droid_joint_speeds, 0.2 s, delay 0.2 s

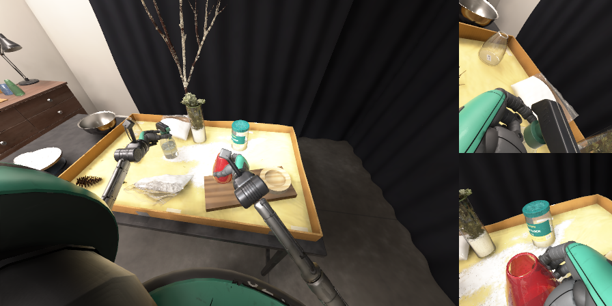R joints 16 4 -54 108 -10 -60 92, 414 177 167, 17 74 -65, 97 -23 0, 68, tips 15 6 124, 21 87 126, 4 91 125, -13 88 122, -28 85 109. L joints -7 24 26 97 28 -30 83, 517 517 158, 89 -33 -31, -29 -94 16, 41, tips 14 -7 125, 15 -81 125, 6 -44 66, -10 -40 58, -21 -40 53. Torso joints 434. Base. Head 20 44. Camera 79 29 592, 67 25 -70, 34 -94 0

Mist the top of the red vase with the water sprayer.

[-0.19, 0.63, 0.51, 0.45, 1.12, 0.07, -0.20, 0.44, 0.000, 0.000, 0.000, 0.000, 0.000, 0.000, 0.000, 0.000, 0.000, 0.000, 0.000, 0.000, 0.000, 0.000, 0.000, 0.02, 0.08, 0.06, 0.22, 0.03, -0.27, 0.07, 0.73, 0.004, -0.006, -0.002, 0.000, 0.000, 0.000, 0.000, -0.005, -0.004, -0.005, -0.004, -0.003, -0.002, -0.005, -0.003, -0.001, 0.000, 0.000, 0.00, 0.00, 0.00]
